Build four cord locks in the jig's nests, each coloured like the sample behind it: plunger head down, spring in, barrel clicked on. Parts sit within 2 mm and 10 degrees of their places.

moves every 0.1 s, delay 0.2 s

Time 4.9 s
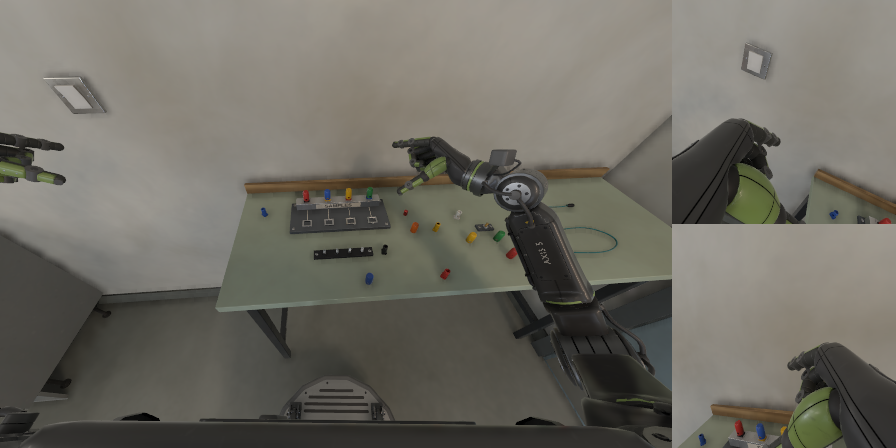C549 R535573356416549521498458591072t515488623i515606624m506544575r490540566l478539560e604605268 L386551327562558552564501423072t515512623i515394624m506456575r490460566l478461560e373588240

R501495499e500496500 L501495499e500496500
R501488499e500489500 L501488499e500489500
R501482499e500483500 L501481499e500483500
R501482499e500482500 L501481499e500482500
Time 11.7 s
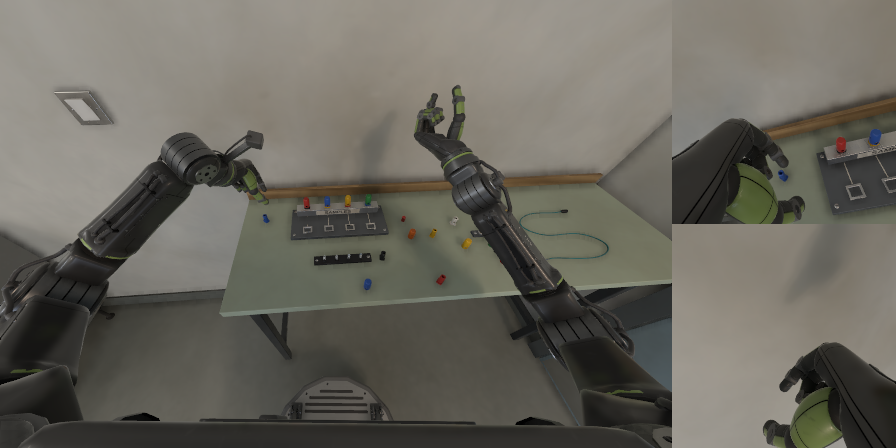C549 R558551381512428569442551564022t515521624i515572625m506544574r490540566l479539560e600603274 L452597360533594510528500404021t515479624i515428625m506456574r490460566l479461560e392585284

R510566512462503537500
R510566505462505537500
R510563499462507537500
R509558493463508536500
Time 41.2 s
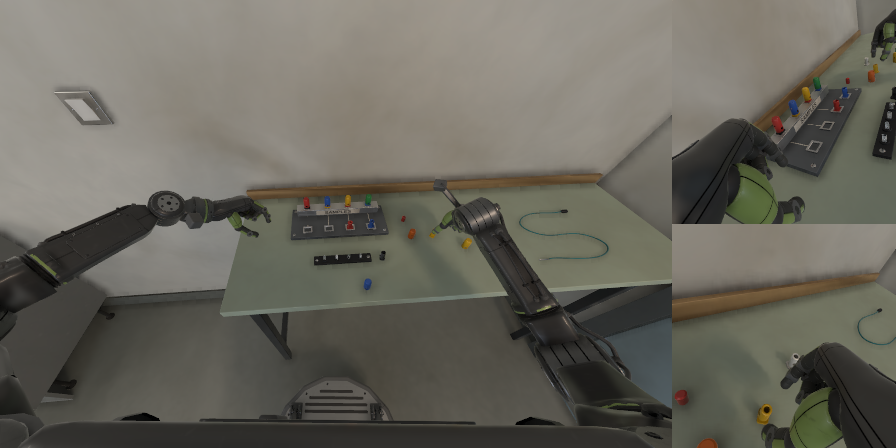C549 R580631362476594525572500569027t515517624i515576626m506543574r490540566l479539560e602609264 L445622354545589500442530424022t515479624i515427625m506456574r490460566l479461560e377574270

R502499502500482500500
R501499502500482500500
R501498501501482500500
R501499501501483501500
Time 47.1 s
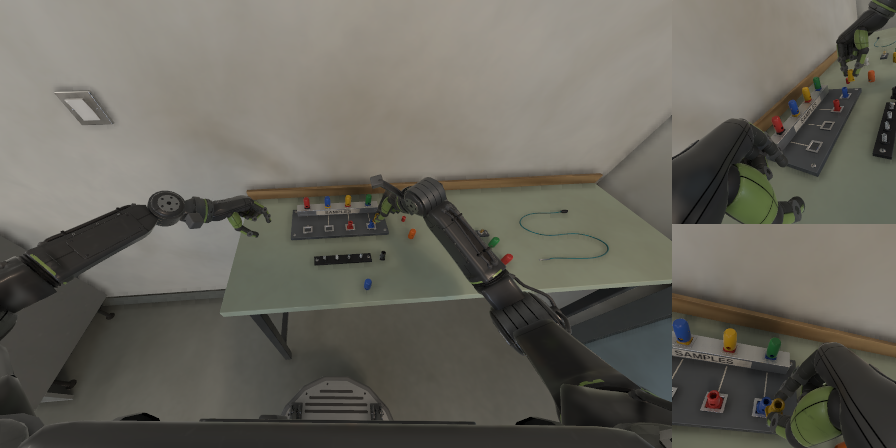C549 R526624368467594509526500597004t515531625i516556626m506544567r490541560l479540554e579608285 L445622354545589500442530424022t515479624i515427625m506456574r490460566l479461560e377574270

R453500501501514500500
R458502500501513500500
R465511500500511500500
R472519500500508500500e471498502
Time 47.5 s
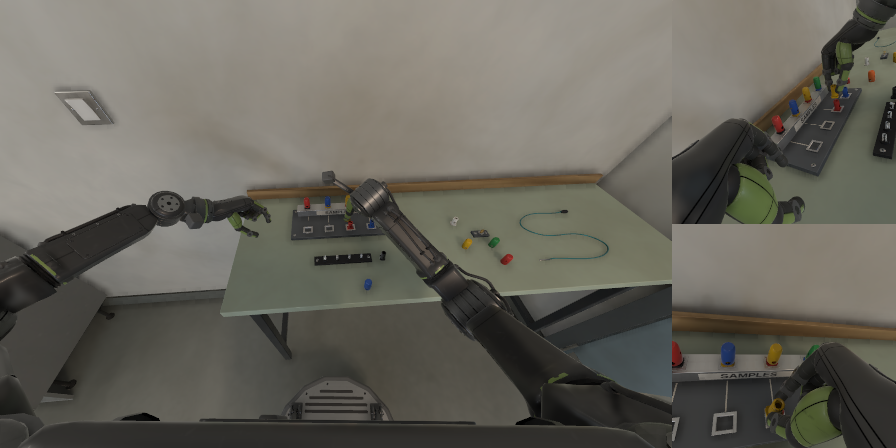C549 R504625369469594516546500589004t515531625i516556626m506544567r490541560l479540554e558609290 L446623354545589500442530424022t515479624i515427625m506456574r490460566l479461560e377574270

R485520499500505500500
R496514499
R501508499
hold
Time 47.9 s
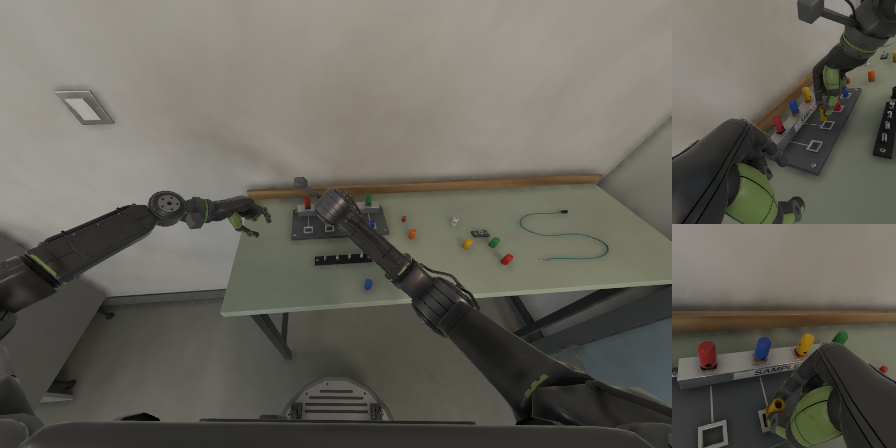C549 R494632369471594519555500584004t515531625i516556626m506544567r490541560l479540554e551609289 L446623354545589500443530424022t515479624i515427625m506456574r490460566l479461560e378574270

hold
hold
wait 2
R502498499
hold
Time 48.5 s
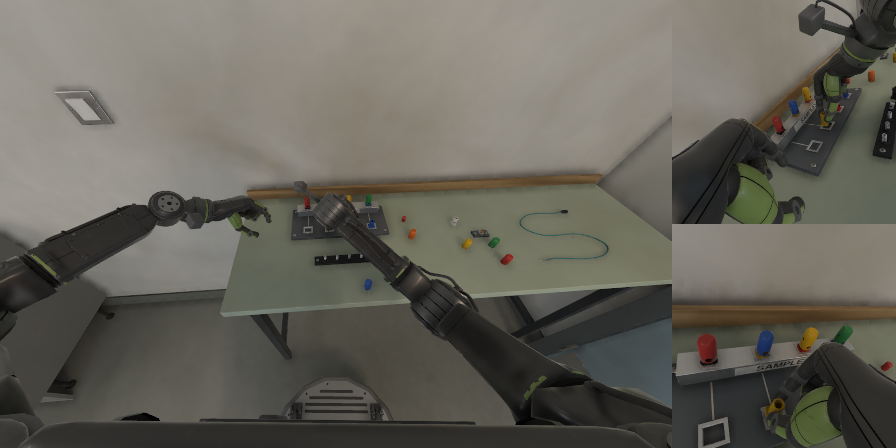C549 R494633369471594519555500584004t515531625i516556626m506544567r490541560l479540554e550609289 L446623354545589500442530424022t515479624i515427625m506456574r490460566l479461560e377574270

hold
hold
R502501499499500500500
R503503498498500501500
R503503498
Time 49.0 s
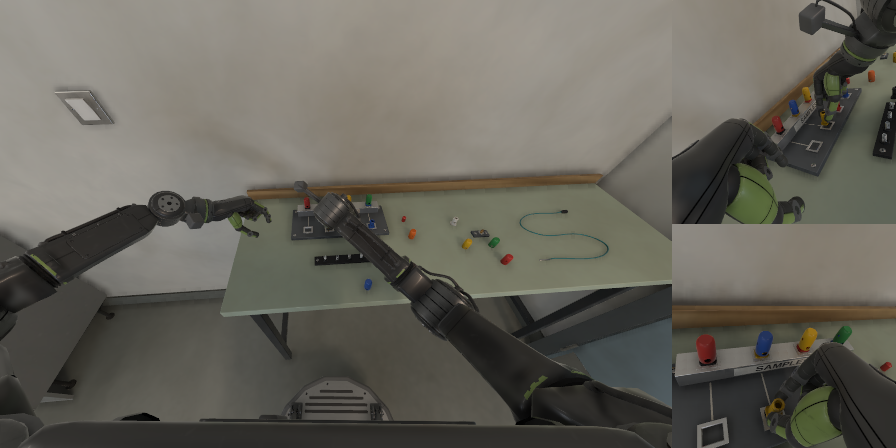C549 R494634369471594518555501584004t515531625i516556626m506544567r490541560l479540554e551609289 L446623354545589500442530424022t515479624i515427625m506456574r490460566l479461560e377574270

R502503498
R501502499
R501502499
hold
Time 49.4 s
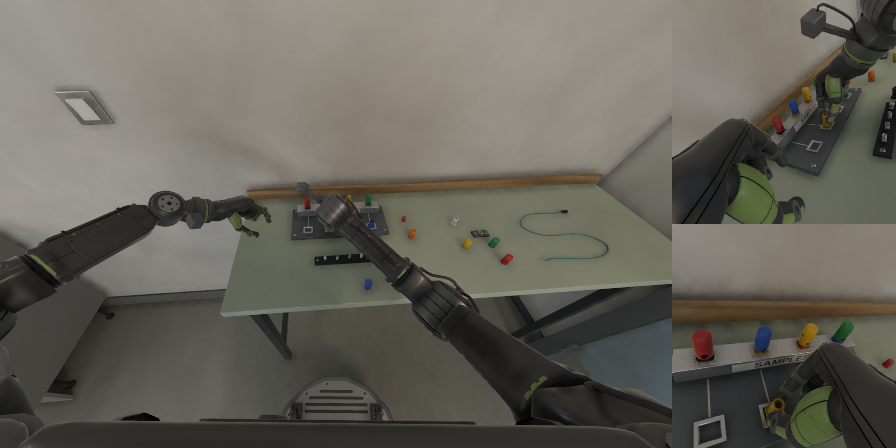C549 R495635369470594517555502584004t515531625i516556626m506544567r490541560l479540554e551610289 L446623354545589500442530424022t515479624i515427625m506456574r490460566l479461560e377574270

hold
hold
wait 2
R501500498
hold
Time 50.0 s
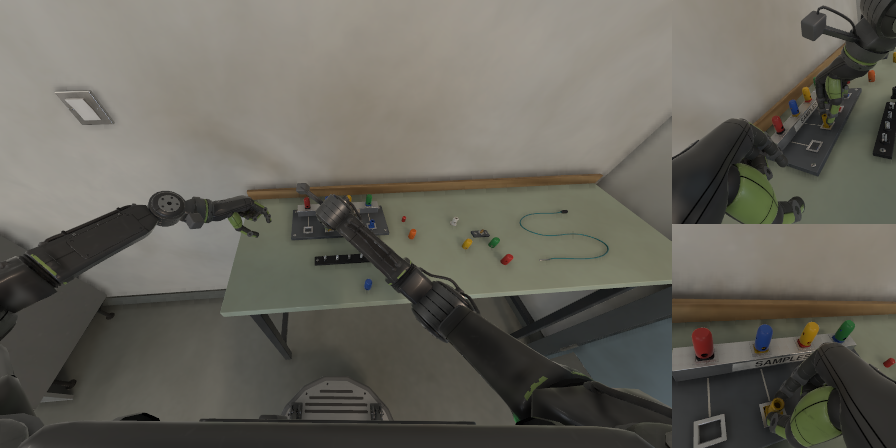C549 R495636369470594517555502584004t515531625i516556626m506544567r490541560l479540554e551610289 L446623354545589500442530424022t515479624i515427625m506456574r490460566l479461560e377574270

hold
hold
hold
Rt500504499i501497499
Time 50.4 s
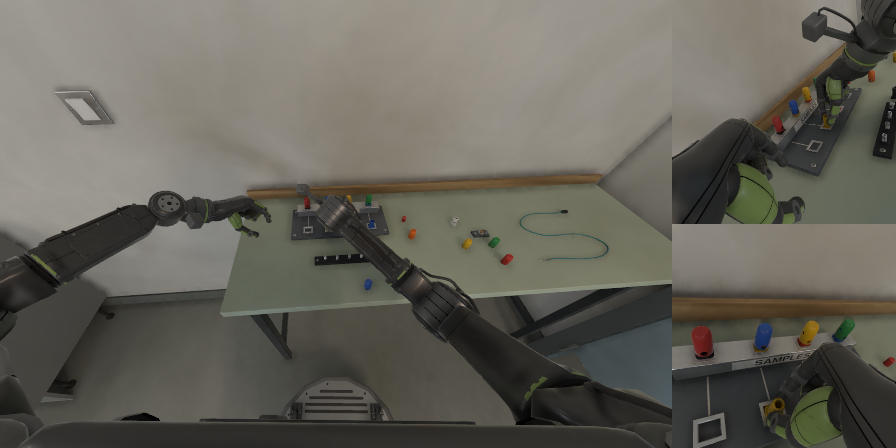C549 R495636369470594517555502584004t515531625i516556626m506544567r490541560l479540554e551610288 L446623354545589500442530424022t515479624i515427625m506456574r490460566l479461560e377574270

Rt500501500i500499500
Rt500498500i500502500
Rt500496500i499504500
Rt500490499i499513499m500500502r500500502l500500501
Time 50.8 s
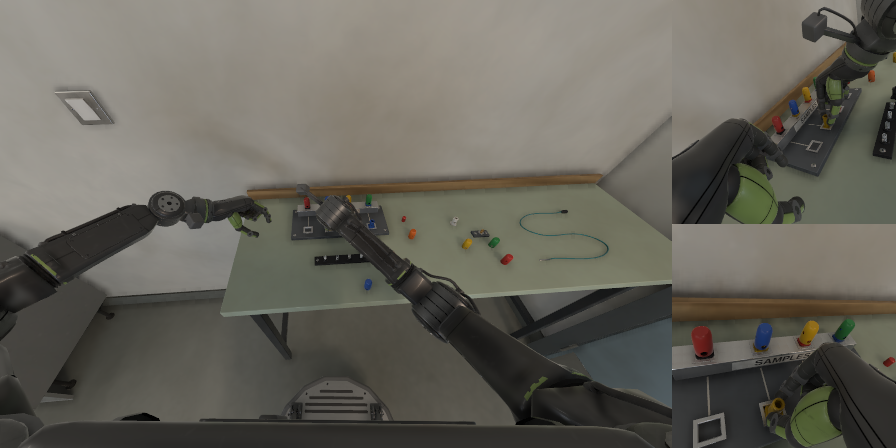C549 R495636369470594517555502584006t515530625i516557626m506543567r490541560l479540554e551610288 L446623354545589500442530424022t515479624i515427625m506456574r490460566l479461560e377574270

Rt500485499i499520499r500499503l500500502
R501499499t500491500i500515500m500500502
Ri500508500m500500502r500499503l500500502
Rm500500505r500500502
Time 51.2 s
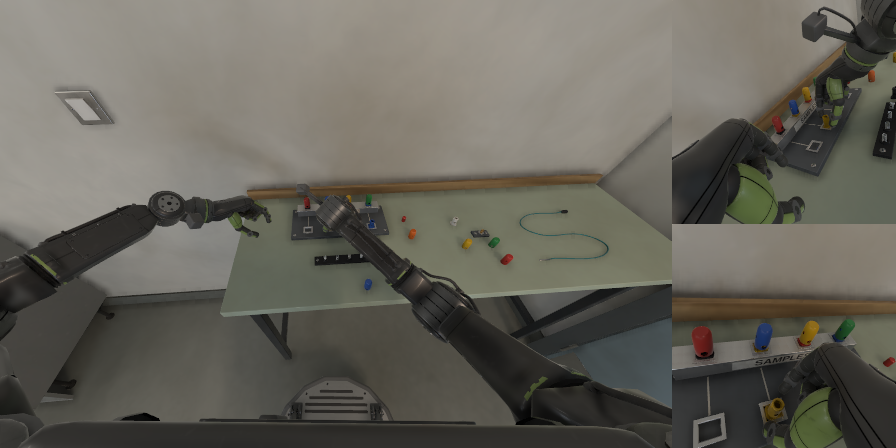C549 R495636369470594517555502584028t515517624i515575625m507543568r490540562l478540556e551610288 L446623354545589500442530424022t515479624i515427625m506456574r490460566l479461560e377574270

Rt500501500m500500505r500500502l500500502
Rr500500502
hold
R502495498l500499501
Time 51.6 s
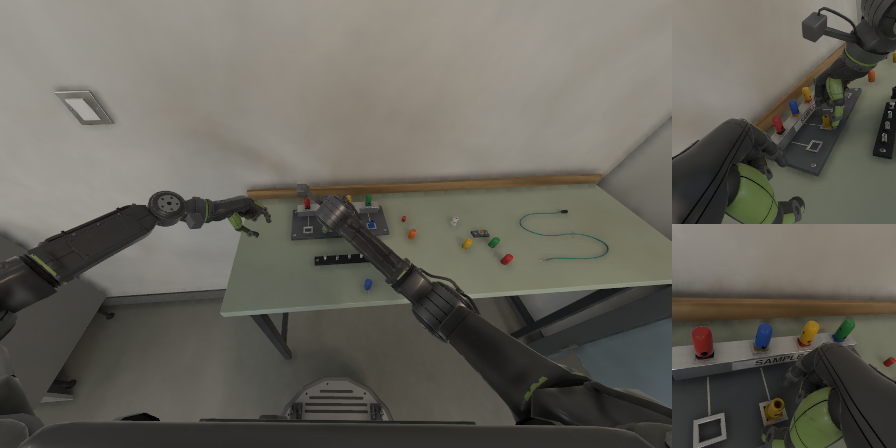C549 R495636369470594517555502584028t515517625i515577625m506543574r490540565l478540558e551610288 L446623354545589500442530424022t515479624i515427625m506456574r490460566l479461560e377574270

R505488497
R509483495500498500500
R513483493500494500500l501500501
R516486492500489500500
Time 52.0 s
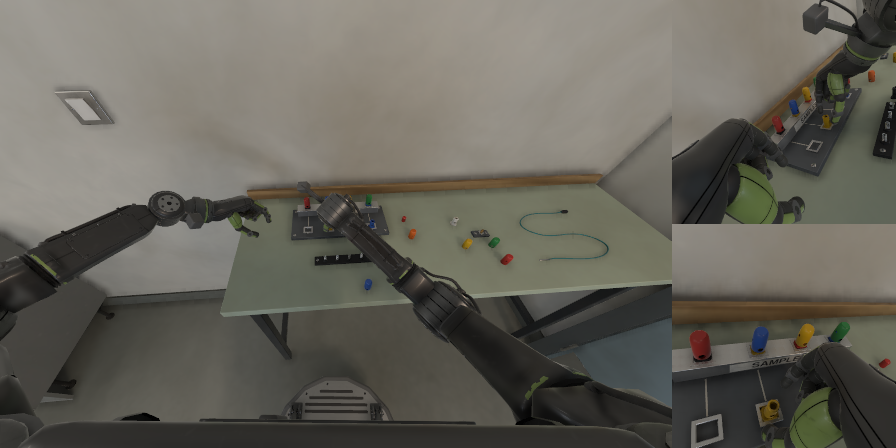C549 R497632368470594517554502584028t515517625i515577625m506543574r490540566l478539559e553610289 L446623354545589500442530424022t515479624i515427625m506456574r490460566l479461560e377574270

R517491492500485500500
R518494491500483500500
R519495490500482500500e532499496
R520495489500482500500e533497496
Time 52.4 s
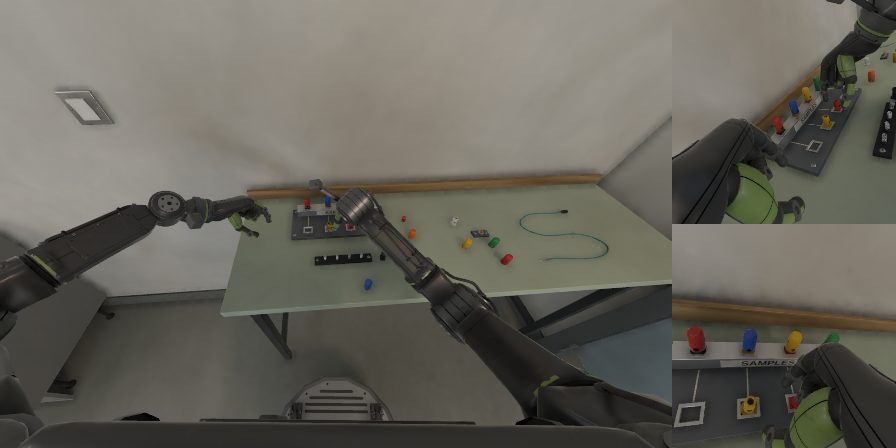C549 R503628364468594510536502593028t515517625i515577625m506543574r490540566l479539560e564611287 L446623354545589500442530424022t515479624i515427625m506456574r490460566l479461560e377574270

R520496490500482500500
R518497490500482500500
R517498491500482500500
R517498491500482500500
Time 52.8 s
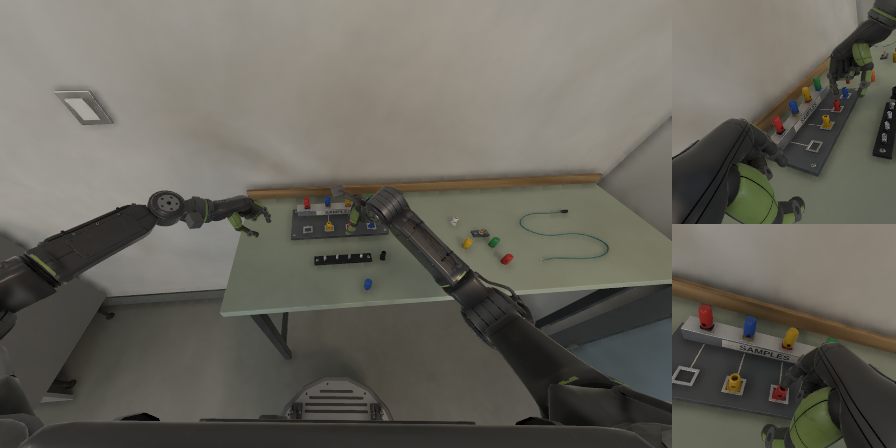C549 R511627360467594502509501600028t515517625i515577625m506543574r490540566l479539560e577609284 L446622354545589500442530424022t515479624i515427625m506456574r490460566l479461560e377574270

R518499491500482500500
R518499491500482501500
R518499491500482501500
R518499491500482500500
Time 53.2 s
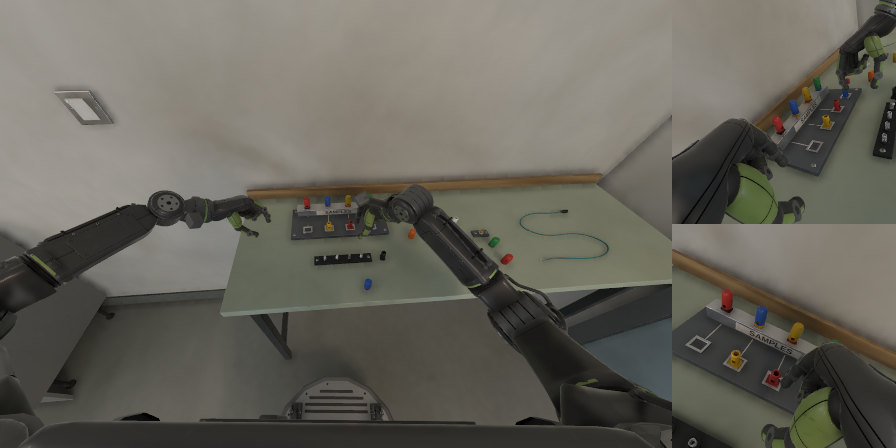C549 R518626356468594493482501598028t515517625i515577625m506543574r490540566l479539560e588607282 L445622354545589500442530424022t515479624i515427625m506456574r490460566l479461560e377574270

R518499491501482500500
R518500491501482500500
R519501490500482500500
R520501489500483501500
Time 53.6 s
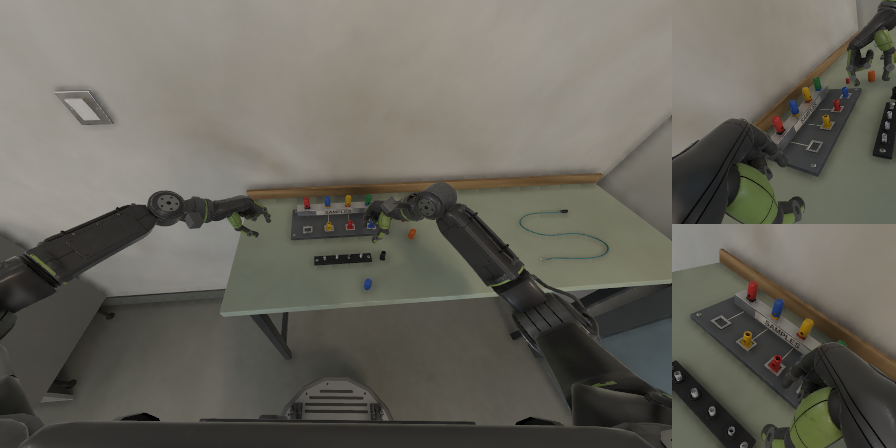C549 R526627352471595485456500590028t515517625i515577625m506543574r490540566l479539560e595603279 L445622354545589500442530424022t515479624i515427625m506456574r490460566l479461560e377574270

R520501489500482501500
R518501490500483500500
R513501492501485500500
R508505493501489500500
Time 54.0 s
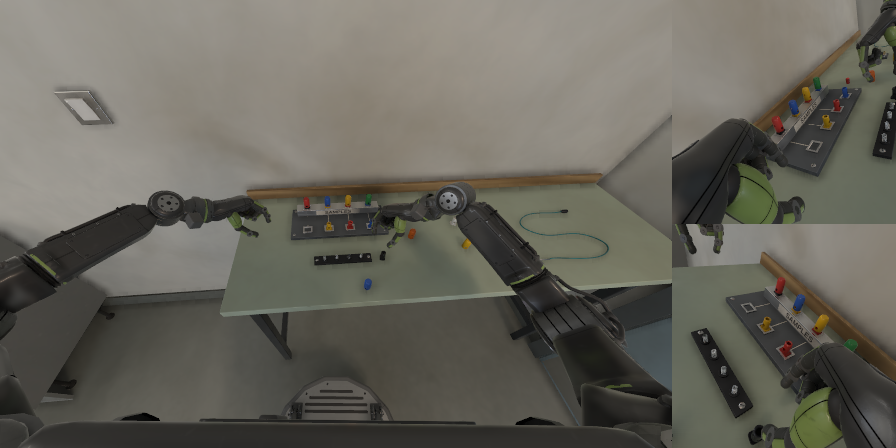C549 R534627347475595478434500575028t515517625i515577625m506543574r490540566l479539560e600600278 L445622354545589500442530424022t515479624i515427625m506456574r490460566l479461560e377574270

R503509494
R501508495
R500504497
hold
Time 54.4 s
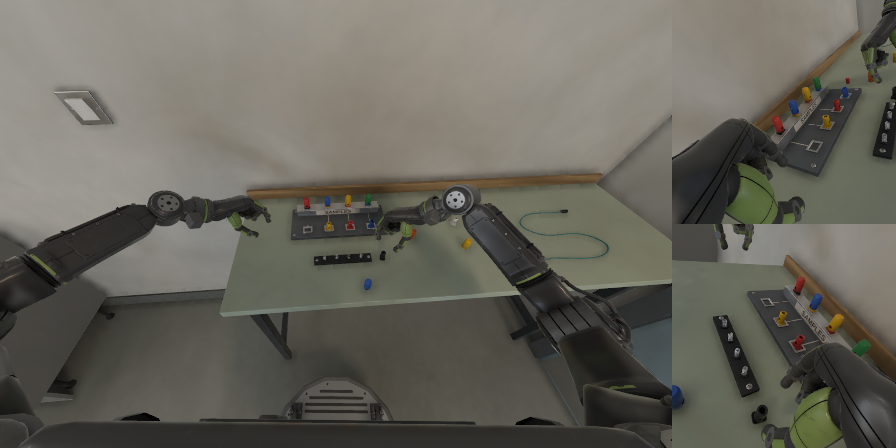C549 R536631345478595477427499568028t515517625i515577625m506543574r490540566l479539560e601601276 L445622354545589500442530424022t515479624i515427625m506456574r490460566l479461560e377574270

hold
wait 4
R500498500
hold
R500499499
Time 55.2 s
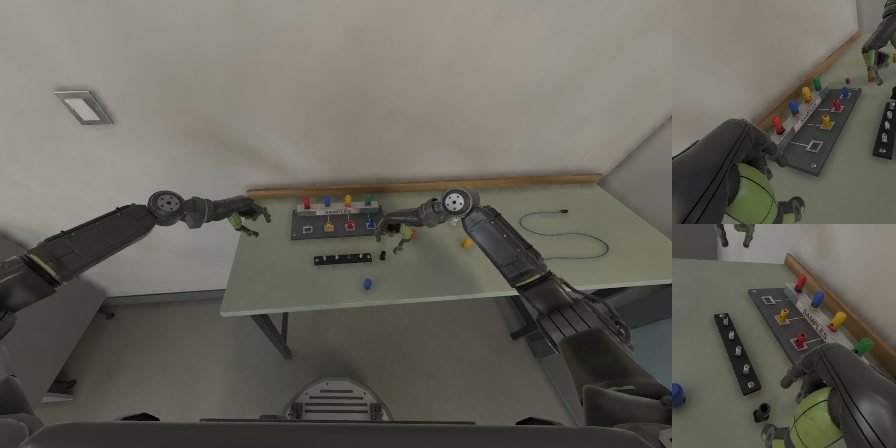C549 R536631345478595477427499568028t515517625i515577625m506543574r490540566l479539560e601601276 L445622354545589500442530424022t515479624i515427625m506456574r490460566l479461560e377574270

hold
R500500498t500505500i500495500
R500504497
R499509496t500505500i500495500
R498513495t500505500i500495500
R497515494t500505500i500495500
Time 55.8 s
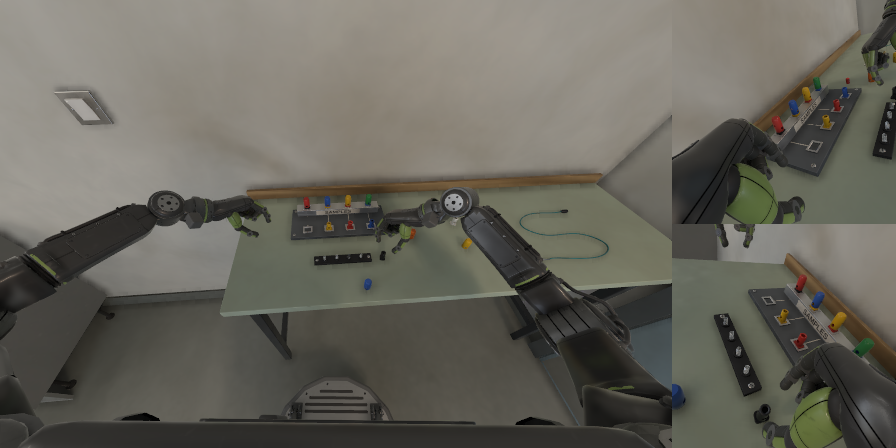C549 R536632345478595477427499568022t515521625i515573626m507543574r490540566l479539560e601602276 L445622354545589500442530424022t515479624i515427625m506456574r490460566l479461560e377574270

R497513495t500505500i500495500
R498509497t500505500i500495500
R500504498t500505500i500495500
Rt500505500i500494500
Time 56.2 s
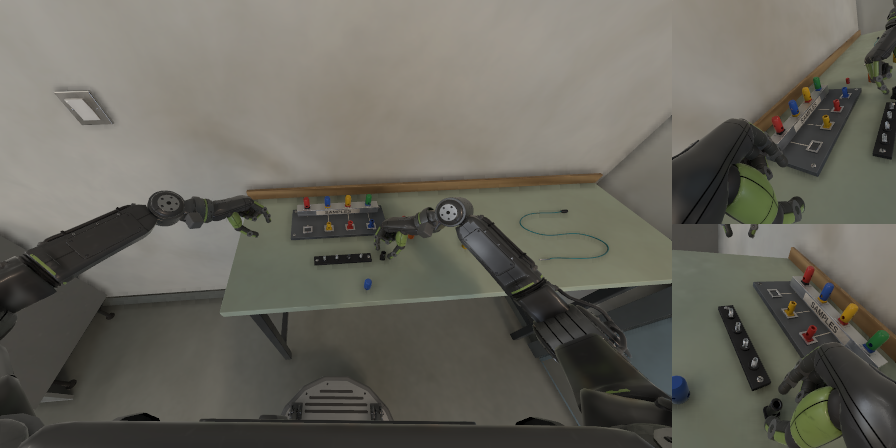C549 R534638343478595477427499568013t515527625i515567626m507543574r490540566l479539560e600604274 L445622354545589500442530424022t515479624i515427625m506456574r490460566l479461560e377574270

Rt499505500i500494500
Rt500505500i501494500
R500499499t500505500i501494500
Rt501504499i501496499
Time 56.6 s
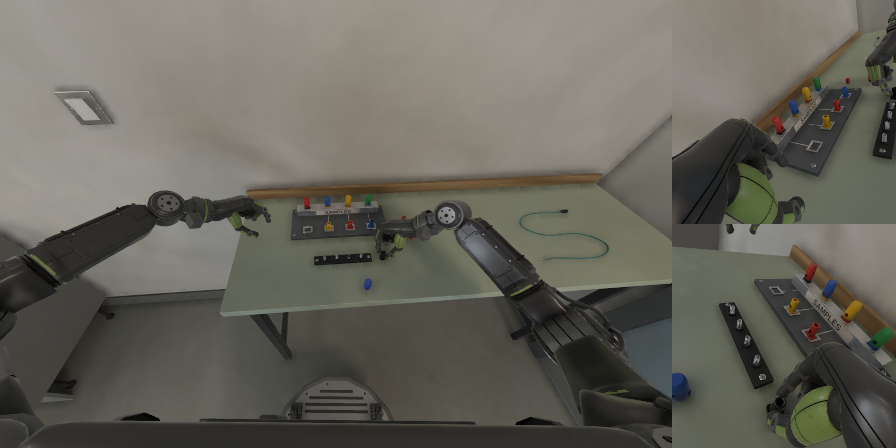C549 R534639343478595477427499568004t515533625i515560626m507543574r490540566l479539560e600604274 L445622354545589500442530424022t515479624i515427625m506456574r490460566l479461560e377574270

Rt501506497i501493497m500500497r500500498l500500497
Rr500500497
Rt501509498i501491498m500500497r500500497
Ri501492498m500500497r500500497l500500498
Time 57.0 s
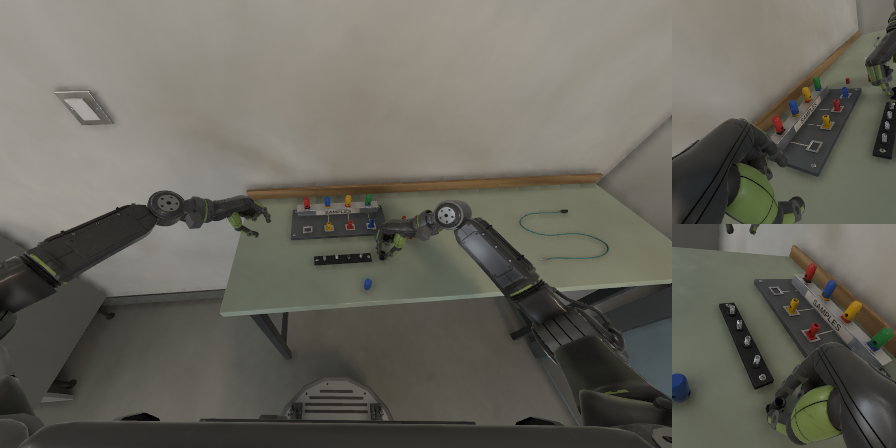C549 R534639343478595477427499568003t515533624i516558626m507544572r490540565l479540558e600604274 L445622354545589500442530424022t515479624i515427625m506456574r490460566l479461560e377574270

hold
Rm500500497r500501498l500501498
R501498499
R500491499
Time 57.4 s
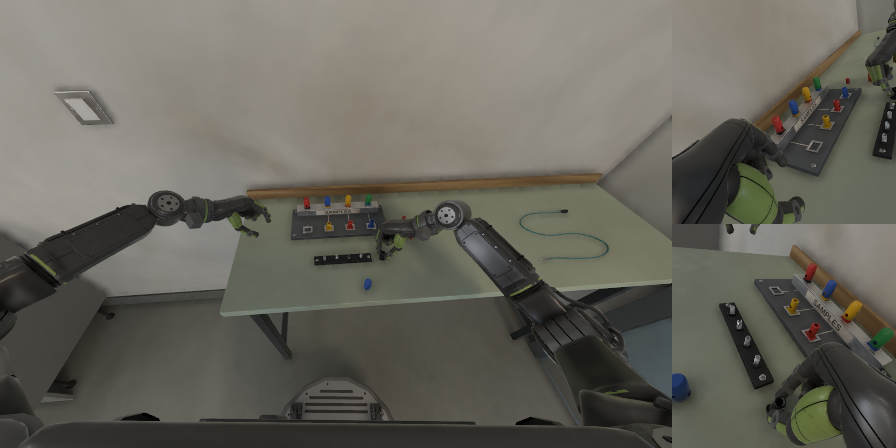C549 R534639343478595477427499568003t515534625i516558626m507544569r490540562l479540556e600604274 L445622354545589500442530424022t515479624i515427625m506456574r490460566l479461560e377574270

R498484500500501501500m500500499r500501498l500500499
R493483503500505501500
R487485505500510500500
R481488507500514500500
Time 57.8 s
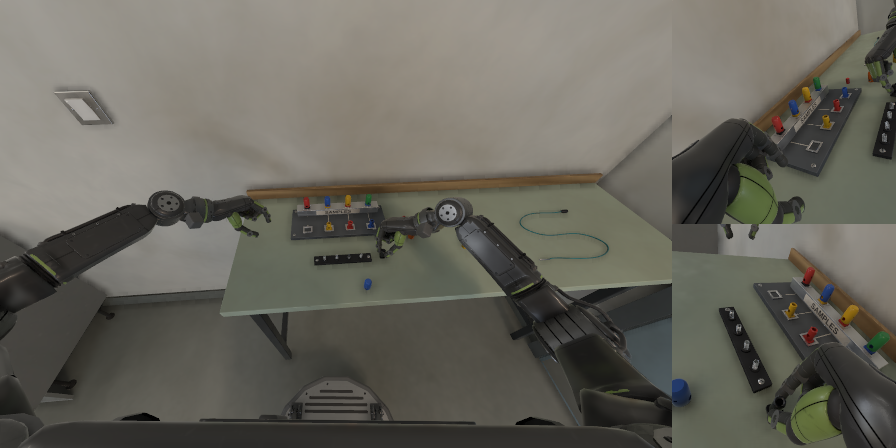C549 R533635343476595477428499570003t515534625i516558626m507544567r490541560l478540554e600603275 L445622354545589500442530424022t515479624i515427625m506456574r490460566l479461560e377574270

R477489509500517500500
R474490510500518500500
R474492510500518500500
R474494509500518500500
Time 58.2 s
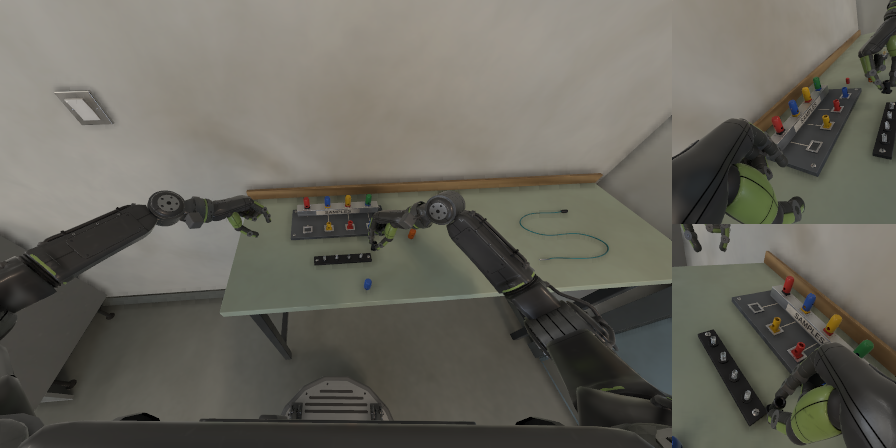C549 R524630347472594483445499584003t515534625i516558626m507544567r490541559l478540554e595605278 L445622354545589500442530424022t515479624i515427625m506456574r490460566l479461560e377574270

R475495509500518500500
R477496508500518500500
R478497508500518500500
R477498508500518499500
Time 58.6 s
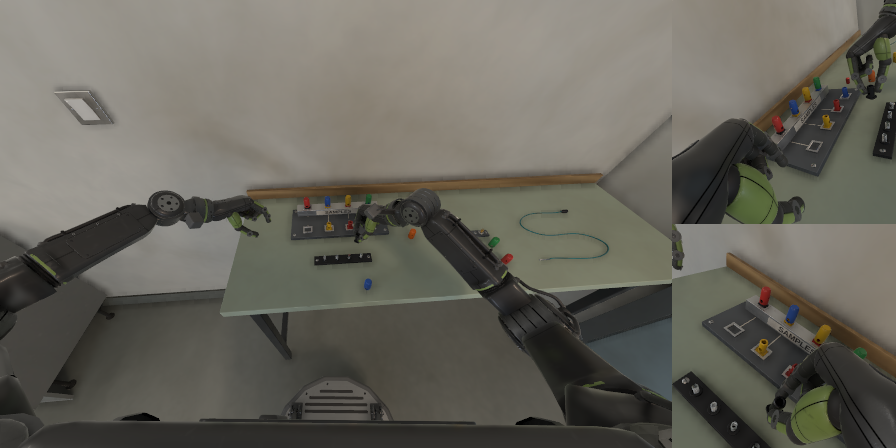C549 R513628352468594490470500595003t515534625i516558626m507544567r490541559l478540554e585608282 L445622354545589500442530424022t515479624i515427625m506456574r490460566l479461560e377574270

R476499508500518499500
R476499508500518500500e469502509
R477499508501518500500
R478499508501518500500
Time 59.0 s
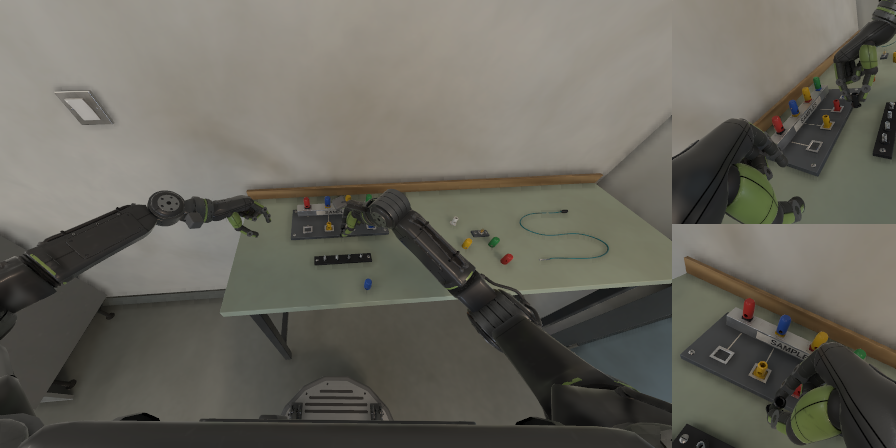C549 R502628356467594498496500600003t515534625i516558626m507544567r490541559l478540554e572610286 L445622354545589500442530424022t515479624i515427625m506456574r490460566l479461560e377574270

R476500508500518500500
R473500509500518500500
R472501509501518500500
R473502509501518500500e465486513
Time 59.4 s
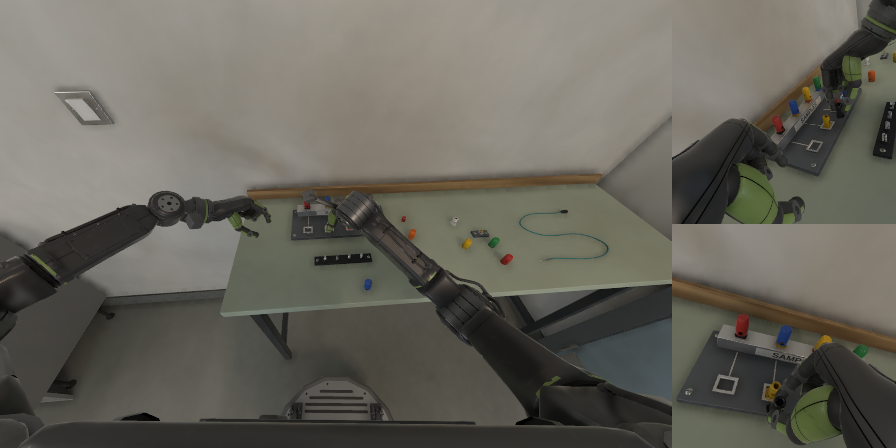C549 R492628361468594507524500597003t515534625i516558626m507544567r490541559l478540554e556610289 L446623354545589500442530424022t515479624i515427625m506456574r490460566l479461560e377574270

R474502509500517500500e470478517
R480502508500515500500e474478515
R485504505501512500500e478482510
R492508503501507500500e487489506
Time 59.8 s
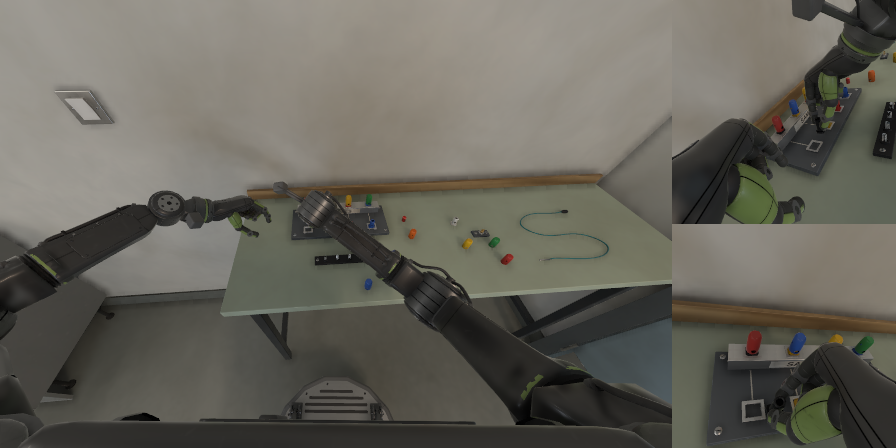C549 R480629366471594516548500588003t515534625i516558626m507544567r490541559l478540554e543603294 L446622354545589500442530424022t515479624i515427625m506456574r490460566l479461560e377574270

R498509501e495495503
R501507499e499499501
hold
hold
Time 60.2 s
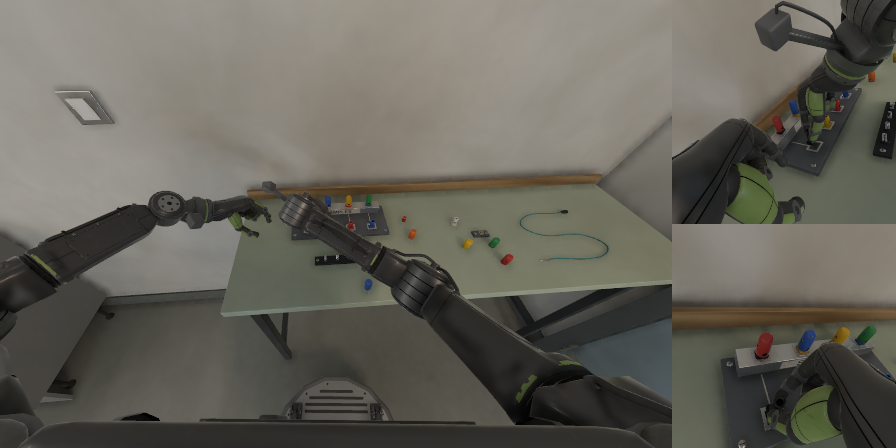C549 R477633367473594519556500583003t515534625i516558626m507544567r490541559l478540554e540600295 L446623354545589500442530424022t515479624i515427625m506456574r490460566l479461560e378574270

hold
R501500498501500499500
R502502498e501497503
R502503498e503496504
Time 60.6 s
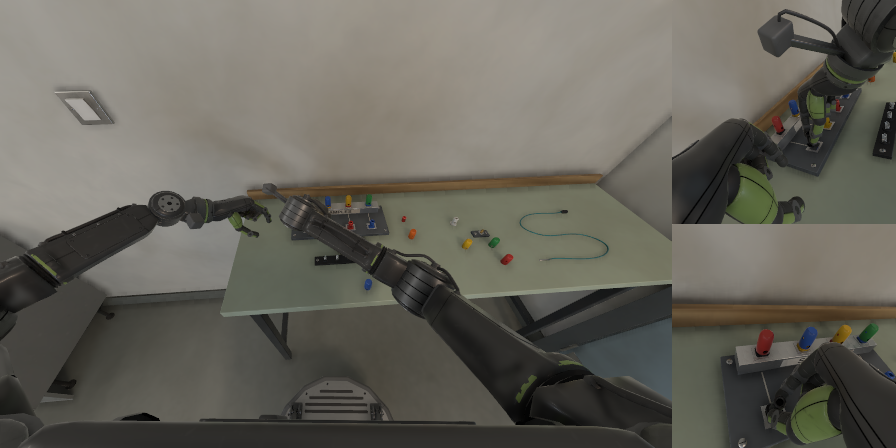C549 R477634367473594519556499583003t515534625i516558626m507544567r490541559l478540554e540601295 L446623354545589500442530424022t515479624i515427625m506456574r490460566l479461560e377574270

R502503499501501500500e502496504
R501503498e501496503
R501502498500500500500e501496503
hold
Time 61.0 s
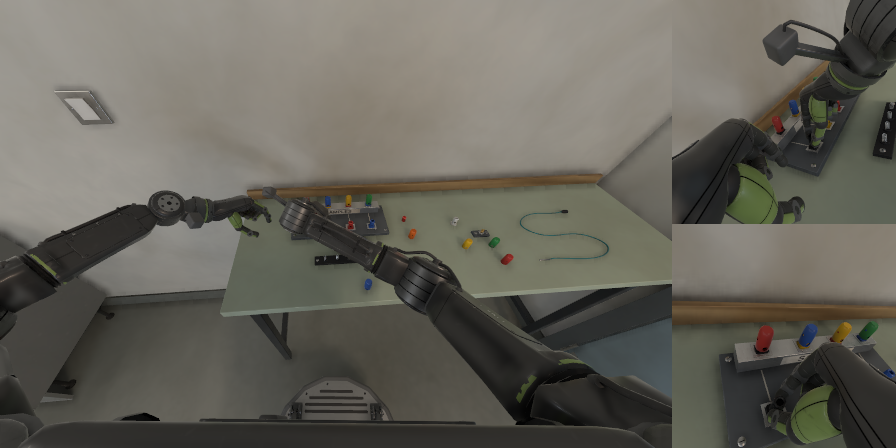C549 R477636367474594520556498583003t515534625i516558626m507544567r490541559l478540554e542599297 L446622354545589500442530424022t515479624i515427625m506456574r490460566l479461560e377574270

hold
R501498500
R501495500e501493504
R501494499e502491506
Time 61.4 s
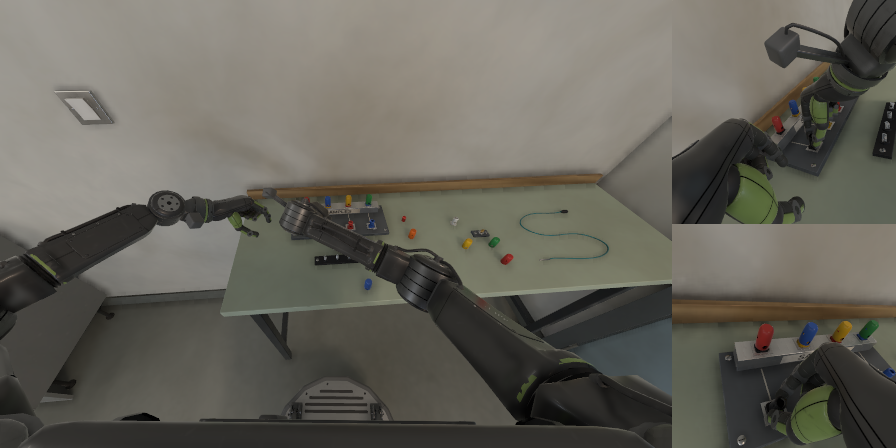C549 R477636367474594520556498583003t515533625i516558626m507544567r490541559l478540554e542598297 L446622354545589500442530424022t515479624i515427625m506456574r490460566l479461560e377574270

R502493499e502492505
hold
hold
hold
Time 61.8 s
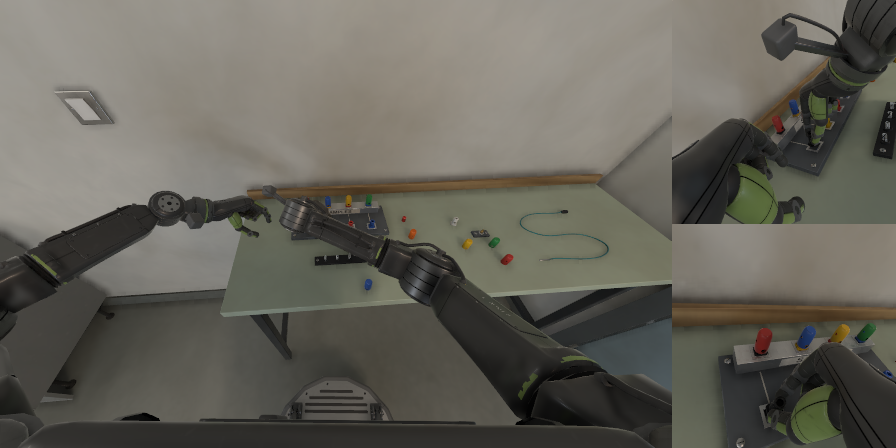C549 R477634367474594520556498583003t515533625i516558626m507544567r490541559l478540554e543596299 L446623354545589500442530424022t515479624i515427625m506456574r490460566l479461560e377574270

hold
R500500499497500500500
R500501500495500499500e494491505
R500501500495500499500
R501501499496500500500e496491505
